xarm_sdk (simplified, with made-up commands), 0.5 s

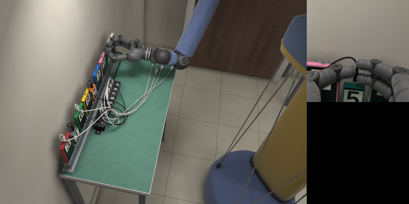R 629 -689 959, 81 -58 2, -58 -81 6, 0, tips 0 -16 158, 15 5 160, -15 9 160. Base. Camera 896 324 1889, -28 -54 -79, -91 41 4
arm.set_servo_cartesian([629.3, -688.7, 958.9, 71.9, -86.6, 72.6])
arm.set_gripper_position(1)
arm.move_thumb(0.0, -15.6, 157.9)
arm.move_index(15.2, 5.2, 160.0)
arm.move_middle(-15.2, 9.0, 160.5)
base.move(0.0, 0.0, 0.0)

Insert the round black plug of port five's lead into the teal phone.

arm.set_servo_cartesian([628.8, -689.8, 959.0, 71.8, -86.6, 72.7])
arm.set_gripper_position(0)
arm.move_thumb(0.0, -11.0, 155.8)
arm.move_index(15.2, 1.3, 157.5)
arm.move_middle(-15.2, 4.0, 158.1)
